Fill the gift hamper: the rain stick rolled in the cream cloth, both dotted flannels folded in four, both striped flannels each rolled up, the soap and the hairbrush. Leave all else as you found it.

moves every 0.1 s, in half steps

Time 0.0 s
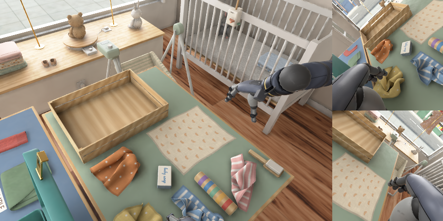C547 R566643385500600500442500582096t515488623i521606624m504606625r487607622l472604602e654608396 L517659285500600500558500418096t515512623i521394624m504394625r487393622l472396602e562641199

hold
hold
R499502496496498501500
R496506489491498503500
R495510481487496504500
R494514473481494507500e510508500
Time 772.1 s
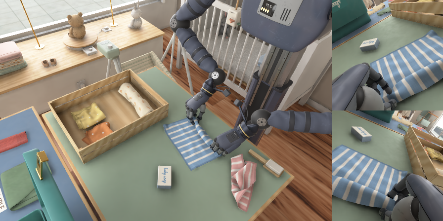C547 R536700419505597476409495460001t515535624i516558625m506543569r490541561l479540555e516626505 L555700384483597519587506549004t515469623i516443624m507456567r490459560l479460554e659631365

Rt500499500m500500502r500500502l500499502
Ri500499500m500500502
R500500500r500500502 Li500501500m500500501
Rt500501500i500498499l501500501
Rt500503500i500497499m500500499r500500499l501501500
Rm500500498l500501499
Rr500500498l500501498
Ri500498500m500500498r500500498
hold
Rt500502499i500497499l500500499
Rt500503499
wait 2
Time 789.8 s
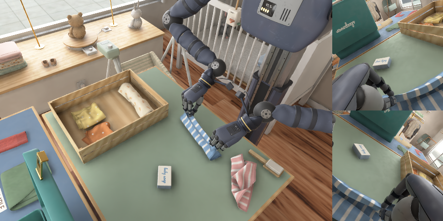C547 R529683415489598482418481446000t515534624i517547624m507545563r490543555l478542551e508621501 L549683379472595512586519548000t516463625i518449626m507455564r490458557l479459552e659629361

R534506516494500511500e518514501 L532504515496500512500
R530508515494500509500 L530506515494500509500
R521506509497500508500 L522506512495500507500
R515506509497500506500 L515508509497500506500
R507504505 L507506505
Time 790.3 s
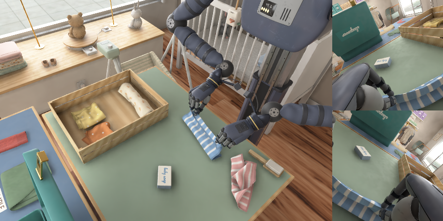C547 R535685418482596478420473447000t515534624i517547624m507545562r490543555l478542551e512624501 L555685382466593509584526547000t516463625i518449626m507455564r490458557l479459552e668628368

L502502502
hold
hold
hold
R504502501 L504502503
R510506504 L510504504
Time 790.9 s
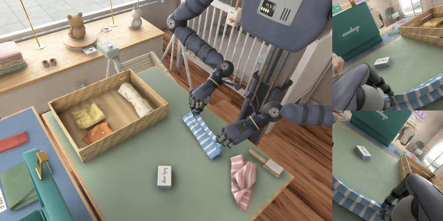C547 R536685419482596478420473447000t515534624i517547624m507545562r490543555l478542551e513624501 L555685382466593509584526547000t516463625i518449626m507455564r490458557l479459552e669628369

R517510509 L515506507
R520512511502500498500 L519508509
R520514511 L522510512502500498500
R521514509503500496500 L522510512
R519516509 L519512509502500498500
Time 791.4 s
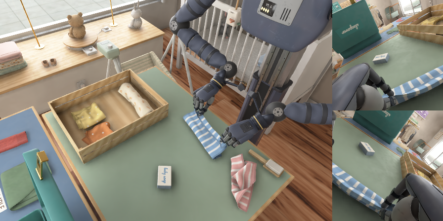C547 R541689421484596479419475447000t515534624i517547624m507545562r490543555l478542551e516626502 L561687385466594510584525548000t516463625i518449626m507455564r490458557l479459552e672627371

R517516509503500496500 L517514509503500496500
R515516509503500494500 L515516507503500494500
R513516506503500492500 L515516507503500494500
R513516506503500492500e499502496 L513516506503500494500
R513516506503500492500 L511516506503500492500
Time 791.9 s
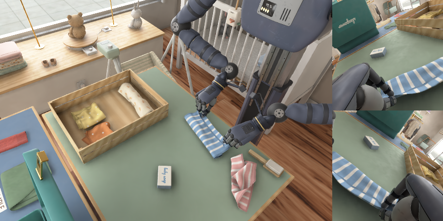C547 R545693423489598482418481446000t515534624i517547624m507545562r490543555l478542551e517627502 L565692387471595513585520548000t516463625i518449626m507455564r490458557l479459552e674626372

R510514504503500494500 L509514506503500492500
R508514503503500494500 L508514503503502492500
R506510503503500494500 L506512503503502494500e492498487
R504508503 L502508500501500496500e494500489
R500504502500500498500
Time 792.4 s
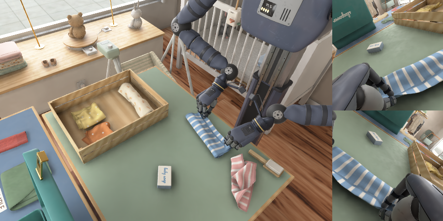C547 R547696424493598484417485446000t515534624i517547624m507545562r490543555l478542551e518628502 L566695387476596515586515548000t516463625i518449626m507455564r490458557l479459552e673626370

R500502500500500498500
hold
hold
R500500500 L502502500502500498500
R502502500500500498500 L504504503503500496500
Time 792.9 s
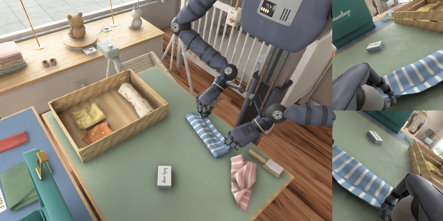C547 R547696424494599484417486446000t515534624i517547624m507545562r490543555l478542551e518628502 L566695388476596515586514548000t516463625i518449626m507455564r490458557l479459552e672626369

R504504503503500494500 L504506503503500496500
R506504503503500494500 L504508503503500494500
R506504503503500492500 L504510503503500492500
R508506503503500492500 L506510501503500492500
R506506503503500492500 L506510503503500494500
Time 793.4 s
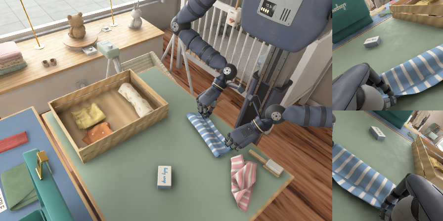C547 R549698425500599487416493446000t515534624i517547624m507545562r490543555l478542551e517628502 L568697388482597518587507549000t516463625i518449626m507455564r490458557l479459552e671627368

R506506503503498494500 L506508503503500494500
R504504503501498496500 L504506503
R504504503501500496500 L502504500501500496500
hold
R500500500
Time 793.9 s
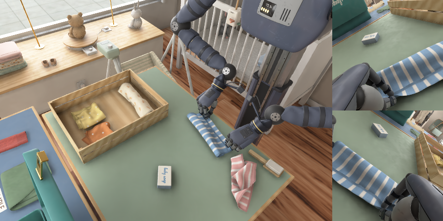C547 R550699426504599488416496445000t515534624i517547624m507545562r490543555l478542551e517627503 L569699389485597519587504549000t516463625i518449626m507455564r490458557l479459552e670627367

hold
L500500500
Lr500500501
Rt501510497i501493497m500499503r500499502l500499501 Lt499495498i500504498m500501503r500501502l500500502
Rt501501499i499507500m500499506r500499504l501499503 Lt499503499i498493500m500501507r500501504l501501504
Rt500495500i498517501m500499510r500498508l501498507 Lt499508500i498487500m500501508r500503505l501501506
Rt501494501i498518501m500500509r500499505l501499505 Lt499509500i498486500m500500506l500501505
Rt500494501m500500505 Li499491500m500500502r500501503
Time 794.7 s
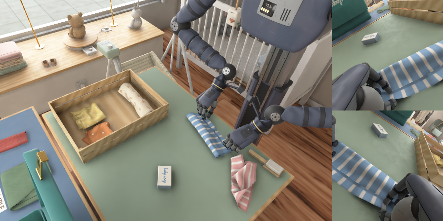C547 R549698426504599488416496445007t515531624i516561625m507544572r490541562l478539556e517627503 L569699389485597519587504549007t515469625i515438625m507457573r490461563l479460558e670627367

Ri499505500r500500502l500500502 Lt500503500m500500502r500500502
Rt500499500
Ri500499500r500500502 Lr500499501
Rr500500502l501500501 Lr500499501
Rl501500501 Lr500499501
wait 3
R500496500498502500500t500492500i500509500 L500496500500500502500t500508500i500492500
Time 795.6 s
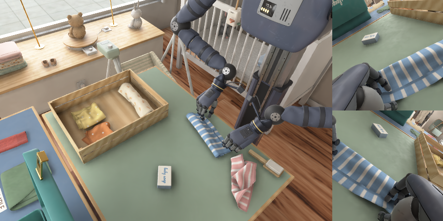C547 R549698426504599488416496445011t515528624i515565625m507544574r490541566l479539559e517627503 L569699389485597519587504549012t515472625i515435625m507457575r490460566l478461559e670627367

R500490500496506501500t500484500i500516500 L500490500499500504500t500515500i500484500
R498484502491508503500t500486500 L498484500497500506500t500514500
R496480499489510504500 L496480499497498508500
R492478499491508505500 L494480497497498506500
R490480496493506503500e494496499 L490480496497500504500
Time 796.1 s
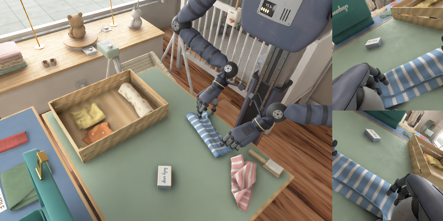C547 R549694425500598481413491451034t515513625i515581625m507544574r490541566l479539559e518627505 L568694389480596517586509549035t515487625i515419625m507456575r490460566l478461559e672626368

R487482494 L485482493
R481484491 L479484492
R475486490 L473484491
R471486489 L471484493
R470488487 L469488493
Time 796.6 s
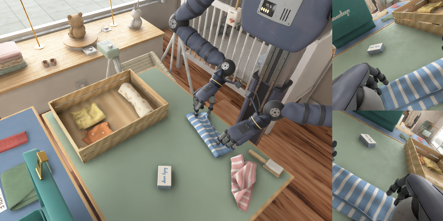C547 R543690423499598480413490452035t515512624i515581625m507544574r490541566l479539559e515625504 L562690386480597516587510549035t515488625i515419625m507456575r490460566l478461559e668627366

R472492487 L469492491
R476494488 L473494491
R481496493 L481496495
R490498496 L490498496
hold
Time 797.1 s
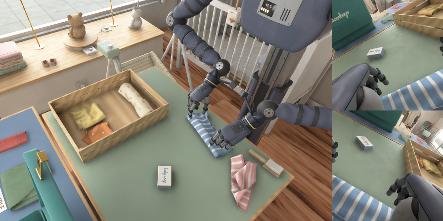C547 R537689420499598480413490452035t515512624i515581625m507544574r490541566l479539559e512623504 L556689385480596517587510549035t515488625i515419625m507456575r490460566l478461559e663629365

hold
hold
R498504500503500496500 L498506498500500498500
R496510497503500494500 L496512497503502494500
R494516497505500493500 L492516497506502491500e479500482
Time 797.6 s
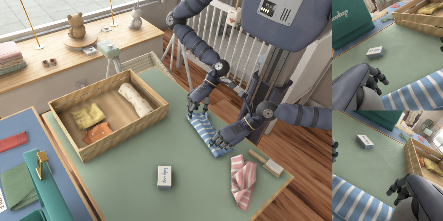C547 R538689420501598481413492452035t515512624i515581625m507544574r490541566l479539559e512623504 L556689384481597517587509549035t515488625i515419625m507456575r490460566l478461559e662629364

R494522497506498489500 L490520496506502491500e473500479
R494522497506498489500 L492522497506502491500e474500484
R494522499506498491500 L493522495506504491500e478502488
R496520499503498494500 L496520497e485502495
R498518500 L498518500
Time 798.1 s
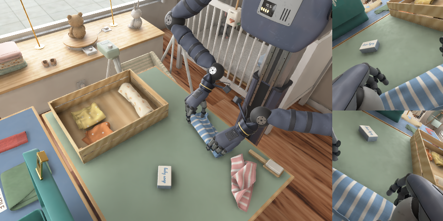C547 R536695420509599486413501451035t515512624i515581625m507544574r490541566l479539559e510622503 L554695383489597522588499547035t515488625i515419625m507456575r490460566l478461559e656630360

R500518500 L500516502500500498500
R502516500e499502494 L500514502
R500512500 L500512500
R500508498 L500510498
R502506500 L500508498
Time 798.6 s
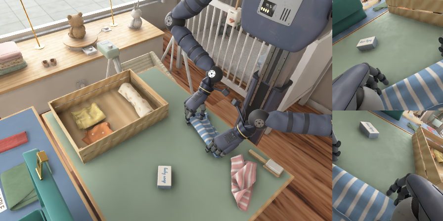C547 R536699420510598486413501451035t515512624i515581625m507544574r490541566l479539559e511623502 L554699384490597522588498547035t515488625i515419625m507456575r490460566l478461559e655630361

R502504500
R500502500
hold
hold
Rt500506500i500495500 Lt500494500i500505500
hold
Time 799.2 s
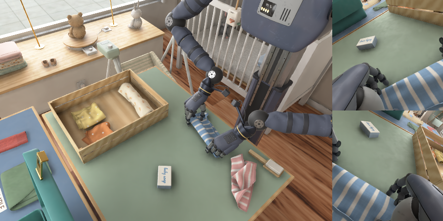C547 R536700420510598486413501451033t515513625i515580625m507544574r490541566l479539559e511623502 L554700383490597522588498547034t515487625i515420625m507456575r490460566l478461559e655630361

Ri500495500 L502500502i500505500
Rt500504500i500495500 Lt500495500i500505500
Rt500504500i500495500 L500500500i500505500
Rt500504500i500495500 Lt500496500i500505500
Rt500504500i500495500 Lt500495500i500505500
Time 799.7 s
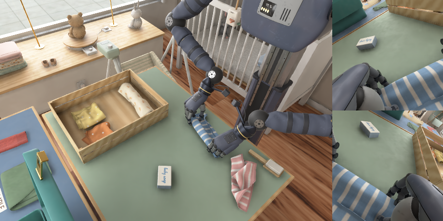C547 R536700420510598486413501451021t515521625i515571625m507544574r490541566l479539559e511623502 L554700384490597522588498547021t515479625i515429625m507456575r490460566l478461559e655630362

Rt500504500i500495500 Lt500495500i500505500
Rt500505500i500495500 Lt500495500i500505500
Rt500505500i500495500 Lt500494500i500505500
Rt500505500i500495500 Lt500494500i500505500
Rt500505500i500495500 Lt500494500i500505500
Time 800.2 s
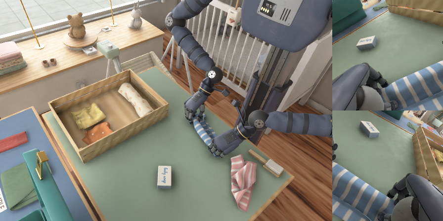C547 R536700420510598486413501451011t515527625i515564626m507544574r490541566l479539559e511623502 L554700384490597522588498547010t515471625i515435626m507457575r490460566l478461559e655630362

Rt499505500i500495500 Lt500494500i500505500
Rt499505500i500495500 Lt500494500i501506500
Rt500505500i501494500 Lt500494500i501506500
Rt500506500i501494500 Lt500493499i501506499
Rt500506500i501494500 Lt500493499i501507499
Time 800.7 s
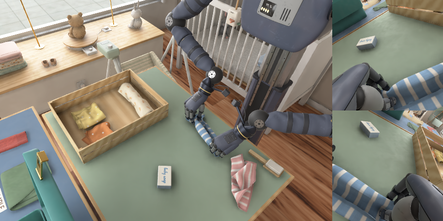C547 R536700420510598486413501451000t515535625i516556626m507544574r490541566l479539559e511623502 L554700384490597522588498547000t515463625i516443626m507457575r490460566l478461559e655630362

Rt500506499i501494499 Lt500493499
Rt500507499i501493498 Lt500493500i501506500
Rt500507499i501493498 Lt500494499i500505499
Rt500505499i500495499 Lt501489497i501510497m500500498r500500499
Rt501510497i502490497m500500499r500500499l500500499 Lt501484495i502515495m500500497r500500497l501500497
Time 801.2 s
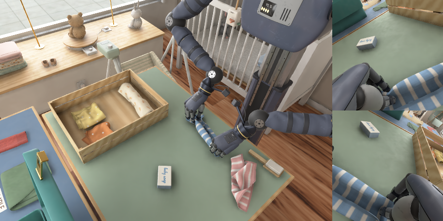C547 R536700420510598486413501451000t515537626i516554626m507544574r490541566l479539559e511623502 L554699384490597522588498547000t515461626i516444627m507456574r490460565l478461559e655630362

Rt501514495i502485495m500500497r500500497l500500497 Lt502483494i503516494m500500497
Rt502516494i503484494 Lm500500497r500500497
Rm500500497r500500497l501501497 Lm500500497r500500497l501500498
R502500500t501516495m500500497r500500497l501501498 Lm500500497l500500498
Rm500500497l501501498 L502502500m500500497r500500497l500500498
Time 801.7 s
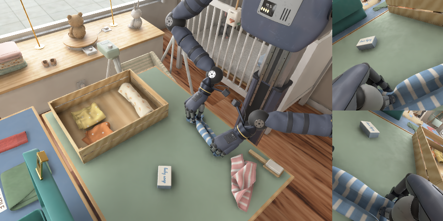C547 R537700420510598486413501451000t516537625i518553626m507544569r490541561l479540555e511623502 L554699384490597522588498547000t515460625i517444626m507456569r490460561l479460555e655630362

R502500500m500500497r500500497l500500498 Lm500500497l500500498
Rm500500497l500500498 Lt502485495m500500497r500499497l500499498
Rm500500497r500501497l500500498 Lm500500497l500499498
R502500502m500500497l500501498 L502502500m500500497
Rr500501498 Lm500499498r499499499l500499499
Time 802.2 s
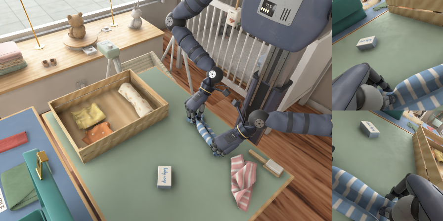C547 R537700420510598486413501451000t516538625i518554626m507544564r490541557l478541552e511623502 L554699384490597522588498547000t514460625i517444626m507456564r491459557l479459552e656630362

Rm500501498r500501498l500501499 Ll500499499
L502502500m500499499r499499499
Rr500501499 Lr500499499
R502500500 L504502501
Lr500499499
hold
hold
L502502500
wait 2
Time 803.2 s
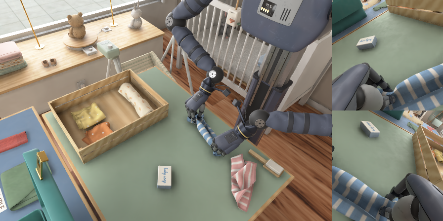C547 R537700420510598486413501451000t516538625i518554626m507545563r490542556l478542551e511623502 L555699384490597522588498547000t515460625i517444626m507455563r490457556l478458551e656630362

hold
R500498500 L500498500500500502500
R500494500500500502500t500517494i501482493 L500494500t502483494i502518494
R500488500497500504500t501518494 L500490500497500504500t502482493i502518493
R500484500497500504500 L500484500497500506500
R498480500497500506500 L498480500497500506500i503518493
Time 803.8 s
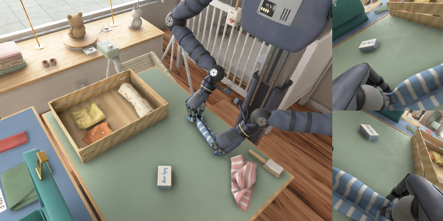C547 R537697420508598484413499451000t515537625i516554626m507545563r490542556l478542551e511623503 L555697384487597521588502547000t514460625i516445626m507455563r490457556l478458551e658630362

R496476499497500508500 L496476499497500506500
R496474499497500506500 L496474499497500506500
R496474499497500506500 L496474497497500506500
R496472497497500506500 L496472497497500508500
R494472497497500508500e492494499 L494470497497500508500
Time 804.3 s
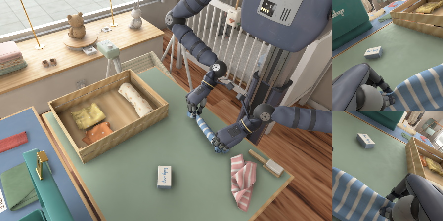C547 R536691420502598482413493451000t515537625i516554626m507545563r490542556l478542551e511622504 L554691383482597518588507547000t514460625i516445626m507455563r490457556l478458551e660629362

R494472497497500506500 L494470497497500506500
R492474497497500506500 L494474497497500504500
R494478497 L494480497497500504500
R496484497497500504500 L496486497497500504500e499498494
L498490498
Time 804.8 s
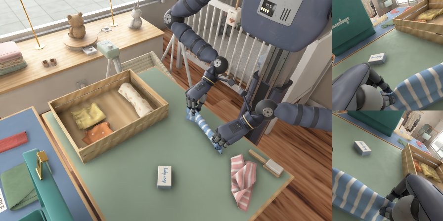C547 R534684419498598479414487451000t515538625i516554626m507545563r490542556l478542551e509621504 L552684382478596516588513546000t514460625i516445626m507455563r490457556l478458551e661629361

R500498500500500500500
hold
hold
hold
hold
